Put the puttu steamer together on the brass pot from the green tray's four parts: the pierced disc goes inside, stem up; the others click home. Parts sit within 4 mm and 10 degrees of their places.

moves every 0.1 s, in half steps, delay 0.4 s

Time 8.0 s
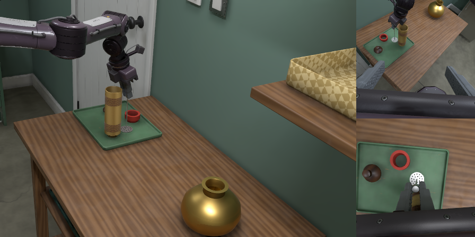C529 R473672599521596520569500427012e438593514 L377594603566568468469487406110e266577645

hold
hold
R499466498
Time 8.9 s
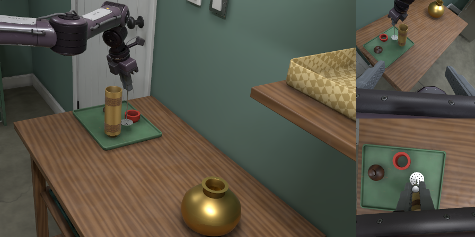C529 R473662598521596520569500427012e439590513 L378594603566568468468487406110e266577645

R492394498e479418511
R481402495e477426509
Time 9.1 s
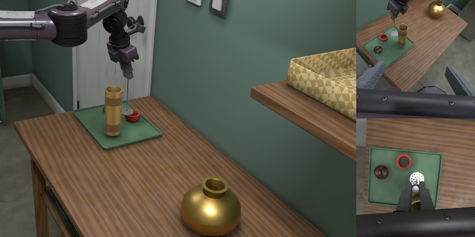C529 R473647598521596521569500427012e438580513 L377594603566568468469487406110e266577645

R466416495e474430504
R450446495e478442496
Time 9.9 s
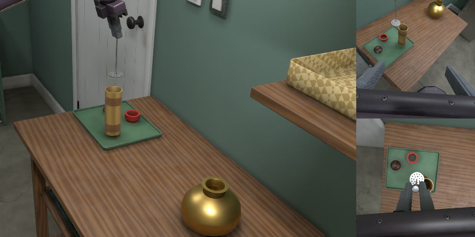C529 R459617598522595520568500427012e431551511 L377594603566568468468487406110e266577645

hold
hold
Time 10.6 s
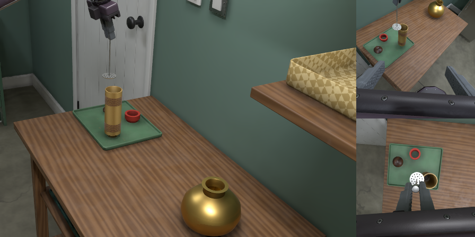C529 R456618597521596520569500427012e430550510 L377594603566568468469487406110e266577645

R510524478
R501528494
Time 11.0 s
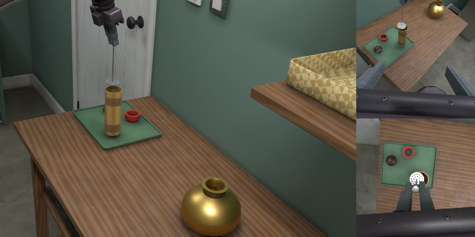C529 R461622588521596520569500427012e432551501 L377593603566568468468487406110e266577645

R499558498
R499568498
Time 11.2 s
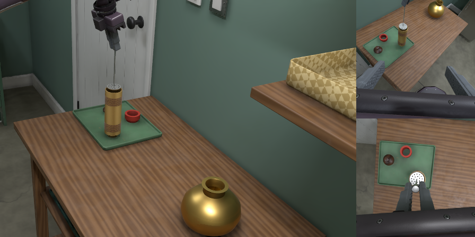C529 R462626587521596520569500427012e432552501 L378594603566568468469487406110e266577645

R499572498
R498574500
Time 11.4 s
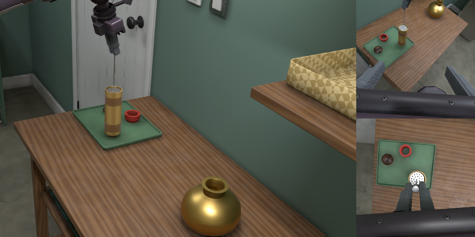C529 R461629587521596520569500427012e433553501 L377594603566568468469487406110e266577645

R498574500
R498570500
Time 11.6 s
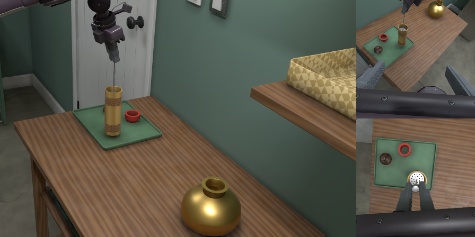C529 R462636587521596520569500427012e434556501 L377594603566568468469487406110e266577645

R499560498
R499552498
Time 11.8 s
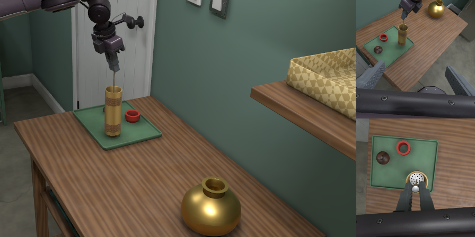C529 R462647587521596520569500427012e436561502 L377594603566568468469487406110e266577645

R498544500
R496536499
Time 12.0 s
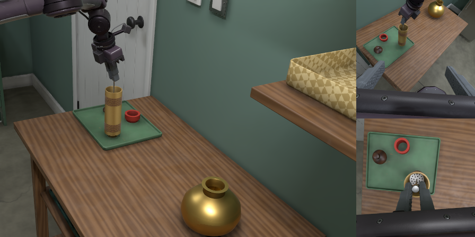C529 R462653587521596520569500427012e437563503 L377594603566568468469487406110e266577645

R499518498
R499504498
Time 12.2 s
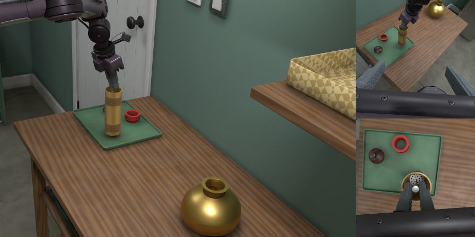C529 R462661587521596520568500427012e438568504 L377594603566568468469487406110e266577645

hold
hold
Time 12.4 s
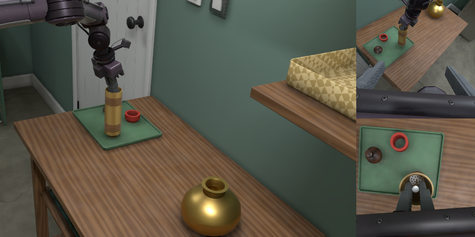C529 R462666587521596520569500427012e438570505 L377594603566568468469487406110e266577645

R498498500500500500515
R498498500500500500506
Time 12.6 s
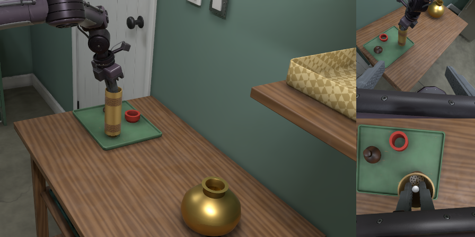C529 R462666587521596520569500427012e438570505 L377594603566568468469487406110e266577645

hold
hold
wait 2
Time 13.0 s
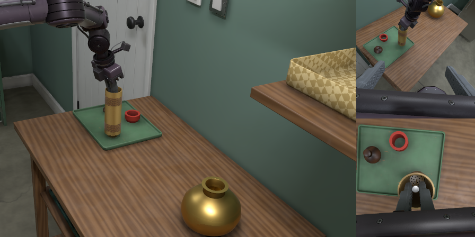C529 R462667587521596520569500427012e438570505 L377594603566568468469487406110e266577645

R499484498
R499456498
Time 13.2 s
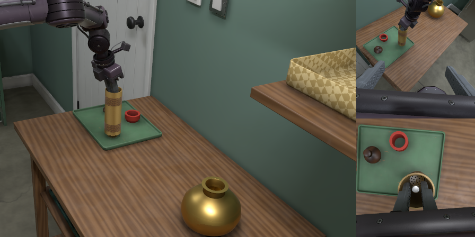C529 R462667587521596520569500427018e438570505 L377594603566568468469487406110e266577645

R499438504500500498528
R501438513500498498500
R507458529502494499500
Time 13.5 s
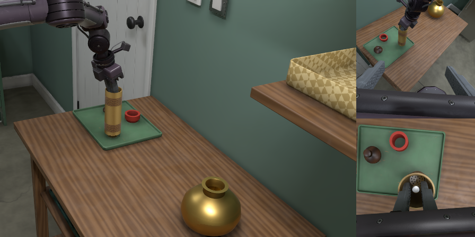C529 R462666587521596520569500427018e438570505 L377594603566568468469487406110e266577645

R516488550503494497500
R520518567505492495500
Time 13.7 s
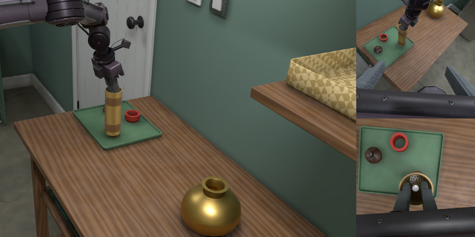C529 R462660587522595520569500427018e438567504 L378594603566568468469487406110e266577645

R519540577505490495500
R511550579508490494500
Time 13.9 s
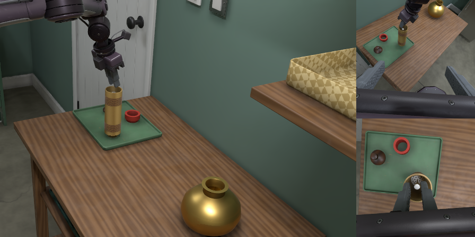C529 R462654589522595521569500428019e437565505 L377593603566568468468487406110e266577645

R494552579508488492500
R477552575508488492500
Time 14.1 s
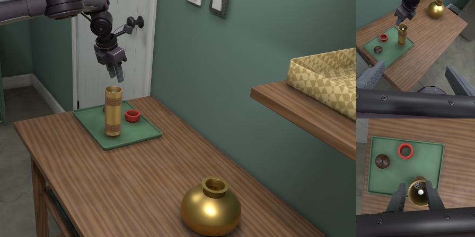C529 R464654594523595523571500429041e437566508 L377593603566568468469487406110e266577645

R461552571510488494500
R453556564510488494500
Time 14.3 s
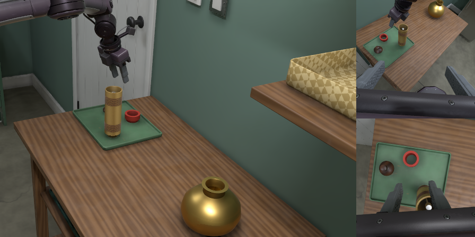C529 R467660605523594526574500433046e435570519 L378594604566568468469487406110e266577645

R450562557508490494500
R459562545506492493500
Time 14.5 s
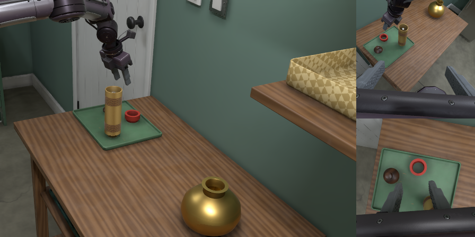C529 R467664612524593529576500435046e435572523 L378594603566568468469487406110e266577645

R475556527505494495500
R487540511
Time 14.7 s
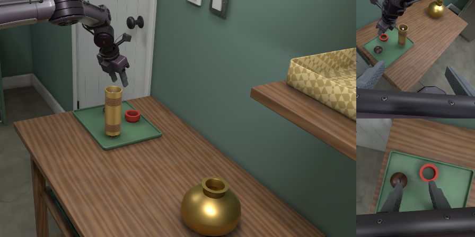C529 R463670620525591533579500439046e433577529 L377594603566568468469487406110e266577645

R496518501
hold
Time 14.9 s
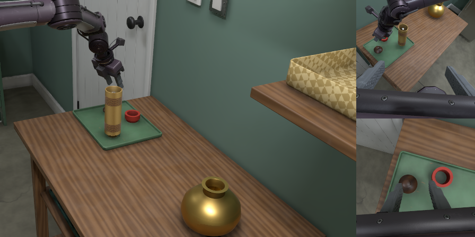C529 R456679628525590537582500443046e429584537 L377594603566568468469487406110e266577645

hold
hold
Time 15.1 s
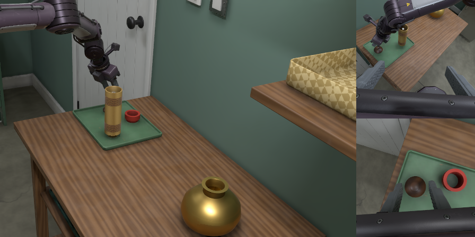C529 R454685631526589538583500444046e428587538 L377594604566568468469487406110e266577645

hold
hold
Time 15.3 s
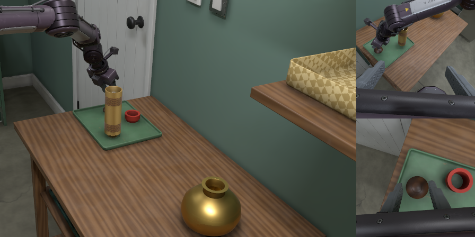C529 R454686631526588539583500444046e428588538 L377594603566568468469487406110e266577645

hold
hold
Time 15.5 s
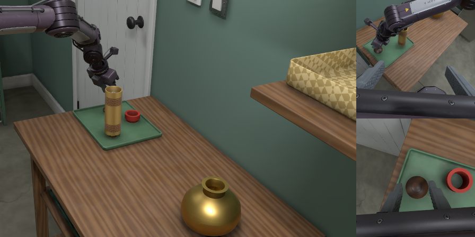C529 R454686631526588539583500444046e428588538 L377594603566568468469487406110e266577645

R500516498
R500536498500498500500
R501542496
R500536498
